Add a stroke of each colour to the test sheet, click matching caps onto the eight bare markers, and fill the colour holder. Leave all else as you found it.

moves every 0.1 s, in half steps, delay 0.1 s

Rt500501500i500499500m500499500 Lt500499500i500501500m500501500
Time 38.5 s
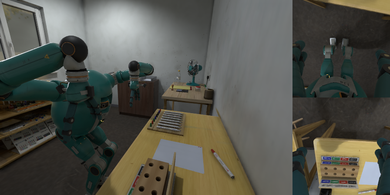C516 R448552349500600500523500597126t500425646i512574647m488574647e378521352 L479568465501600500477500403126t500575645i512426647m488426647e504522535

R500496500t500509500i500491500m500491500 L500496500t500491500i500509500m500509500
R500492500t500512500i500488500m500488500 L500492500t500488500i500512500m500512500
R500490500t500511500i500489500m500489500 L500490500t500489500i500511500m500511500
R500488500t500508499i500490499m500490499e508504498 L500488500t500492500i500511500m500511500
Rt500507500i500489500m500489500e508510496 L500490500t500493500i500511500m500511500
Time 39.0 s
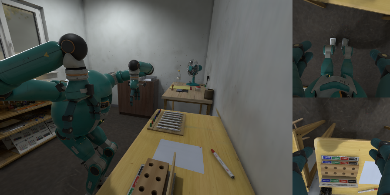C516 R448551349500600500523500597107t500437646i512561647m488561647e379521352 L479567465501600500477500403107t500563646i512439647m488439647e504521535

R500496500t500506500i500489500m500489500 Lt500494500i500511500m500511500
Rt500506500i500488500m500488500 Lt500494500i500511500m500511500
R500500500t500507500i500489500m500489500 Lt500494500i500511500m500511500
Rt500508500i500489500m500489500 Lt500493500i500511500m500511500
R500498500t500508500i500488500m500488500 L500498500t500492500i500511500m500511500
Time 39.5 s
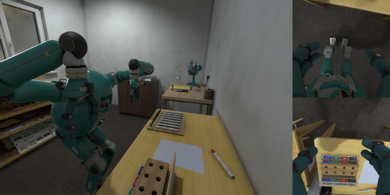C516 R448550349500600500523500597083t500446646i512546647m488546647e380522351 L479566465501600500477500403084t500554646i512453647m488453647e504520535

R500488500t500509500i500488500m500488500e502498498 L500488500t500491500i500512500m500512500e500498498
R498472500500500498500t500509500i500488500m500488500e504492496 L500472500500500498500t500491500i500512500m500512500e498490496
R498458500t500509500i500488500m500488500e504480496 L498458500t500491500i500512500m500512500e496476496
R498448500t500510500i500488500m500488500e504464498 L498446500t500491500i500513500m500513500e492464498
R500444502500500498500t500512500i500488500m500488500e502450502 L500442500500500498500t500489500i500512500m500512500e490456500
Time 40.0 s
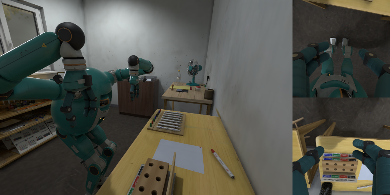C516 R447544349501600500523499597053t500459646i512529647m488529647e381520350 L479560465502600500477500403055t500542646i512470647m488470647e503518535

R500450502t500512500i500494500m500494500e498452502 L500452500t500488500i500506500m500506500e488458502
R498454500t500513500i500495500m500495500e498454502 L498456500t500487499i500504499m500504499e488458504
R498456500t500513500e498454502 L500456500t500487499e486456506
R498460500t500505498i500494498m500494498e494452504 L500460502t500495499i500505499m500505499e484458508
R500460500t500511495i500489496m500489496e490446506 L500460500t500490496i500511497m500511497e482456508
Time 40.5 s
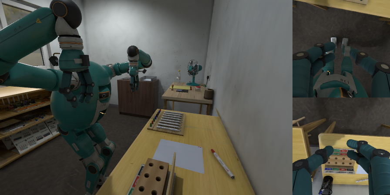C516 R447529349501600500523499597022t500479646i512518647m488518647e380508351 L479545465502600500477500403025t500523645i512481646m488481646e500506535

R500462502t500502500i500499500m500499500e490442508 L500460500t500497500i500500501m500500501e480456508
R502466502t500507499i500497500m500497500e488440508 L500468500t500493498i500503499m500503499e478462508
R504474500t500510497i500495498m500495498e486430512 L500476500t500501502i500495501m500495501e476466510
R506486498500500502500t500499501i500504501m500504501e486432514 L502488500500500502500e478476510
R504506498500500504500t500495502 L504506500500500504500i500496501m500496501e490500506
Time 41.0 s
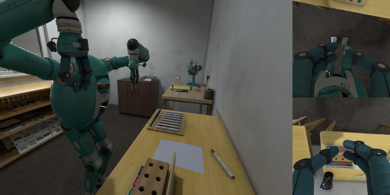C516 R447520349501600500523499597004t500489642i512510644m488510644e378491353 L479536465502600500477500403016t500517644i512485646m488485646e494494537

R504508498500500502500
hold
R498494500
hold
B502500500
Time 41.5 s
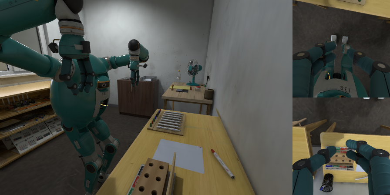C516 R448521349500600500523500597017t500482645i512516646m488516646e377486355 L479537465500600500477500403020t500519645i512482646m488482646e493495538

B509500497
B522499493
B537498489
B549498487
B557497485
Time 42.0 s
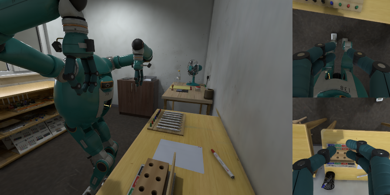C516 R454521345500600500525500597018t500482645i512517647m488517647e383486352 L489537460501600500475500403020t500519645i512482646m488482646e502494534

B561497483
B561497482
B558497483
B552497485
B543498488
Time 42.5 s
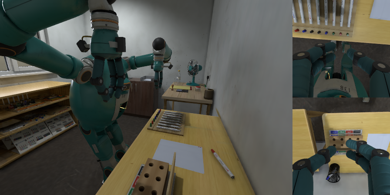C516 R477521332500600500531500595018t500482645i512517647m488517647e405486344 L518537445501600500469500405020t500519645i512482646m488482646e535494518

B530498491
B516499495
hold
hold
hold
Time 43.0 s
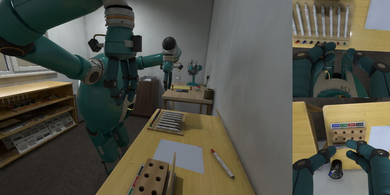C516 R484521327500600501533500594018t500482645i512517647m488517647e414486340 L528537439500600500467500406020t500519645i512482646m488482646e549494509

hold
hold
hold
hold
hold
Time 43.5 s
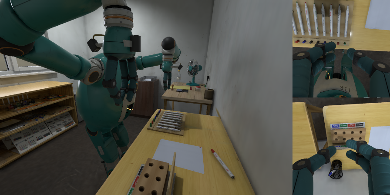C516 R484521327500600500533500594018t500482645i512517647m488517647e414486340 L527537439501600500467500406020t500519645i512482646m488482646e549495510

hold
L500500500
L500500500
R500502500500502500500
R500504500500504500500
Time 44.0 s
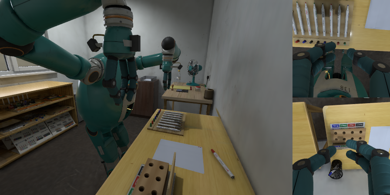C516 R484521327500600500533500594018t500482645i512517647m488517647e414486340 L527537439501600500467500406020t500519645i512482646m488482646e549494510

R500506500498508500500
R500508500498510500500
R500512502496512500500
R502514502496516500500
R504518502496520500500
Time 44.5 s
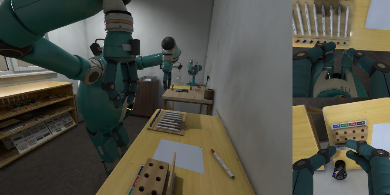C516 R484523327500600498542502591018t500482645i512517647m488517647e413487340 L527537439501600500467500406020t500519645i512482646m488482646e549494510

R504520504496520500500e500512492
R506522506496522498500e500520492
R510524508496524496500e502520492
R510528510496524498500e504516492
R512526514496524498500e508516492
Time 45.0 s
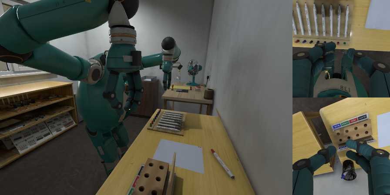C516 R485529329500600495559504580018t500482645i512517647m488517647e413490339 L527537439501600500467500406020t500519645i512482646m488482646e549495510

R516526518496524496500e508512494
R518530518496524496500e512518492
R520528522496524496500e516518492
R524526524498524496500e518514492
R524526528498522496500e520514492
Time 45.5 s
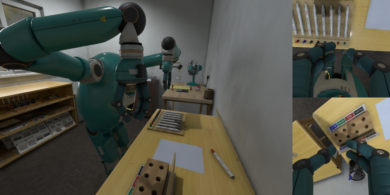C516 R489536333501600491574506567018t500482645i512517647m488517647e416494337 L527537439501600500467500406020t500519645i512482646m488482646e549495510

R524522530496520494500e518510494
R524524532496518494500e518504496
R524520532496518494500e520504496
R522514532496516494500e520504496
R520516532496516496500e522502496
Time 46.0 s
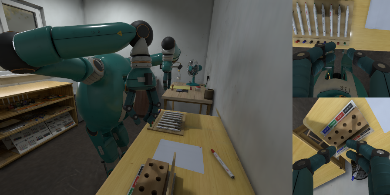C516 R496543342503599486587504550018t500482645i512517647m488517647e421497335 L527537439501600500467500406020t500519645i512482646m488482646e549494510

R520512528496514494500e520498498
R518512528498512494500e518494500
R514508526498510496500e516492500
R510506522498508496500e516496500
R510502520496508496500e512496498
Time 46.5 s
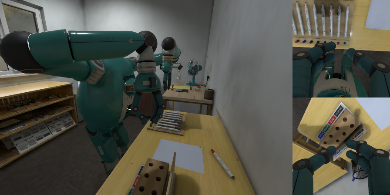C516 R501546349506598483592502539018t500482645i512517647m488517647e427496335 L527537439501600500467500406020t500519645i512482646m488482646e549495510

R508506516498506496500e512496500
R506504512498504498500e508496500
R504502508500504498500
hold
R500502502500500500500
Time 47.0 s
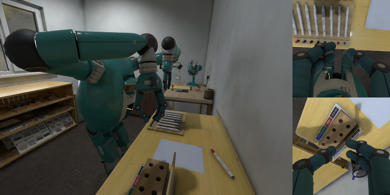C516 R503547352507598481594500535018t500482645i512517647m488517647e430496335 L527537439501600500467500406020t500519645i512482646m488482646e549494510

hold
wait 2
L498500500
L494502500500500504500
L488506498498500508500
L480508496498500514500
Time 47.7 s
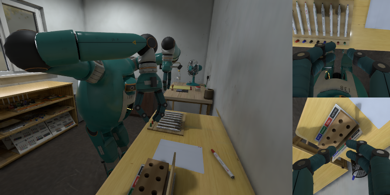C516 R503547353507598480594500535018t500482645i512517647m488517647e430496335 L527537439500600500467500406020t500519645i512482646m488482646e549495510

L472510496498500520500e504510502
L464512496498500526500e504510506
L456512496496500530500e504516508
L446508494494498536500e504520508
L440506492494498542500e506526508
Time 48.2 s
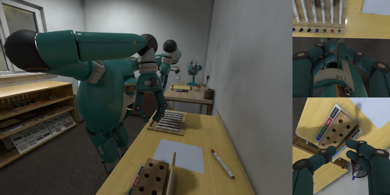C516 R503547352507598480594500535018t500482645i512517647m488517647e430496335 L519540438483599498467493406020t500519645i512482646m488482646e550498511

L436500490494496546500e506530508
L434490486494492550500e504532510
L432480484494488556500e504534512
L436472482494486560500e504538514
L442462478494482564500e504542516
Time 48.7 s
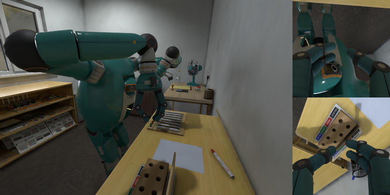C516 R503546352507598480594500535018t500482645i512517647m488517647e430496335 L500538435441580490481475405020t500519645i512482646m488482646e551505513

L450450474494478566500e502542516
L462442468498476570500e502546516
L480434464500472574500e500548518
L500432456504466576500e498550520
L520434452508462576500e496550520
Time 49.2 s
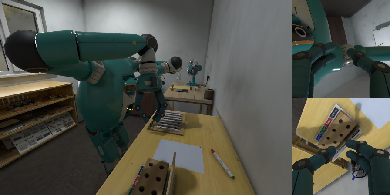C516 R503547353507598480594500535018t500482645i512517647m488517647e430496335 L487523427409531473519472406020t500519645i512482646m488482646e551517517

L540444446514460576500e494552520
L562456442518458576500e494550520
L578474440524456576500e492548518
L590500438532456576500e490550518
L596526438538458576500e488546516
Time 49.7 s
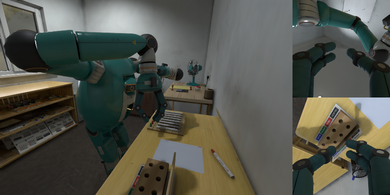C516 R503547353507598480594500535018t500482645i512517647m488517647e430496335 L500508411424477440559514420020t500519645i512482646m488482646e550529522

L598556442544460574500e488544514
L594584446552462572500e488542512
L584610452560464566500e490536510
L566626460564468556500e492522502
L544626468566474540500
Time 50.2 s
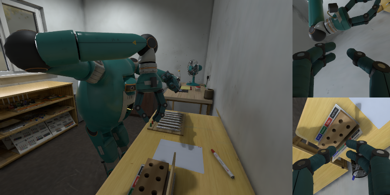C516 R503547353507598480594500535018t500482645i512517647m488517647e430496335 L526524395470477407549579464020t500519645i512482646m488482646e547539525

L526612476566480524500
L516600486564484514500e506484476
L510590498562486506500e506482474
L504584510560490502500e506474472
L502574522558492500500e506466472
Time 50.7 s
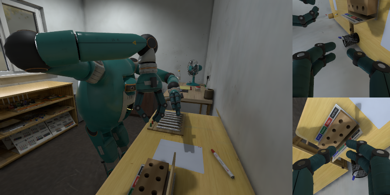C516 R503547353507598480594500535018t500482645i512517647m488517647e430496335 L534555389489529405531592525020t500519645i512482646m488482646e548537520

L500570532558494500500e506466474
L498562542558496498500e504468474
L496552548556498498500e504468474
L496544554552498498500e502468476
L496538558550500498500e502472478
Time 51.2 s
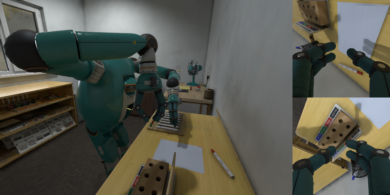C516 R503547353507598480594500535018t500482645i512517647m488517647e430496335 L533574399494573432530566569020t500519645i512482646m488482646e549528514

L496526558546500498500e500474478
L494520558544500498500e500476480
L496512556540500496500e500476480
L496508554538502496500e500480482
L496504550534502498500
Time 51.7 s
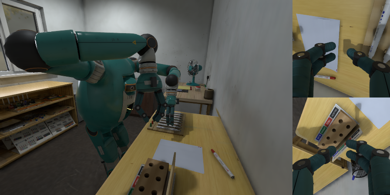C516 R503547353507598480594500535018t500482645i512517647m488517647e430496335 L533582416497594467531532589020t500519645i512482646m488482646e549522509

L498500544530502498500
L500496538526502498500
L498496534522502498500
L498496528518502498500
L498496520514500498500
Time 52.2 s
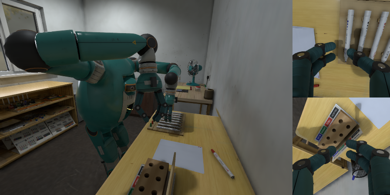C516 R503547352507598480594500535018t500482645i512517647m488517647e430496335 L532582428499600493533507594020t500519645i512482646m488482646e549517506

L500498512508500500500
L500498506504500500500e498506500
hold
L500500500
hold
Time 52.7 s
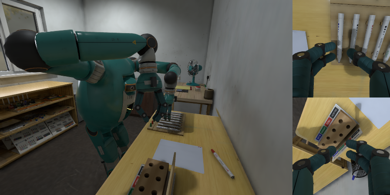C516 R503546353507598480594500535018t500482645i512517647m488517647e430496335 L532581431500600500533500594020t500519645i512482646m488482646e549517505

hold
L502508498
L504520498
L506536496
L508546494
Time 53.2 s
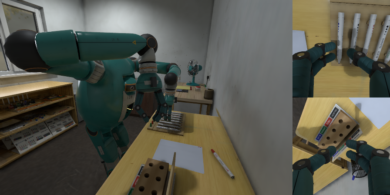C516 R503547353507598480594500535018t500482645i512517647m488517647e430496335 L532583431500600500533500594020t500519645i512482646m488482646e549518505

L506550494
L504546494
L504538496500500500500
L502532500
L500522500
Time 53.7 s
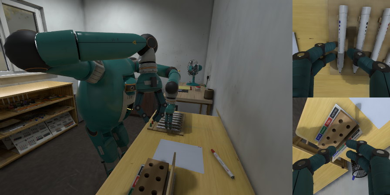C516 R503547353507598480594500535018t500482645i512517647m488517647e430496335 L534594430500600500533500594020t500519645i512482646m488482646e547525503

L500514500
hold
hold
hold
Lt500495500i500505500m500504500
hold
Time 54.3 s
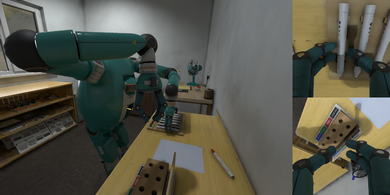C516 R503547353507598480594500535018t500482645i512517647m488517647e430496335 L534598429500600500533500594020t500519645i512482646m488482646e547527503

Lm500505500
Lt500495500i500505500m500505500
L500504500t500495500i500505500m500504500
Lt500499500i500501500m500501500
Lt500490496i500507497m500507497
Lt500481490i500514493m500514493
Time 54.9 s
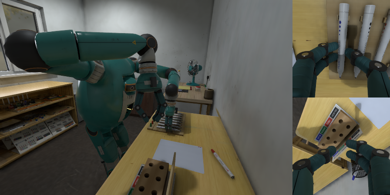C516 R503547353507598480594500535018t500482645i512517647m488517647e430496335 L534598430500600500533500594011t500515646i512487647m488487647e547527503

Lt500474485i500520490m500519490
Lt500476486i500519491m500518491
L500498500t500476487m500519492
L500492500
L500480500i500519491
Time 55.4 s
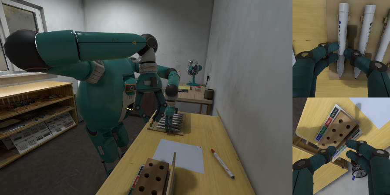C516 R503547353507598480594500535018t500482645i512517647m488517647e430496335 L534598430500600500533500594007t500512644i512488646m488488646e547527503

L500468500500498502500
L496460496496498506500
L492458490494496512500
L490458484490492520500e506488512
L488462480486490526500
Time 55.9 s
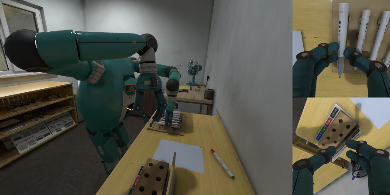C516 R503547353507598480594500535018t500482645i512517647m488517647e430496335 L533590429496600498532504595007t500512644i512488646m488488646e548524504

L486466476484490530500
L482470476482488532500
L480476474482488532500
L478484472482488532500
L476490468482488532500
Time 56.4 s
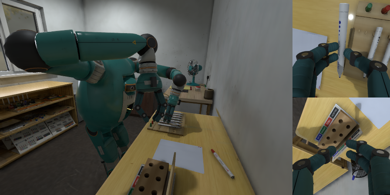C516 R503547353507598480594500535018t500482645i512517647m488517647e430496335 L528581422470594482518525595007t500512644i512488646m488488646e549526508

L474498466482488532500
L472502464480488532500
L470504464480488532500
L472504466482488532500
L474508468482488532500
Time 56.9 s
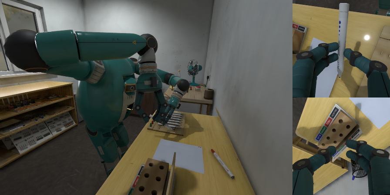C516 R503547353507598480594500535018t500482645i512517647m488517647e430496335 L520579412447576463498543590007t500512644i512488646m488488646e546539510

L474516468482488532500
L476526472482488530500
L480530478484490526500
L486530484488492520500
L490528490492494514500t500477488m500520490
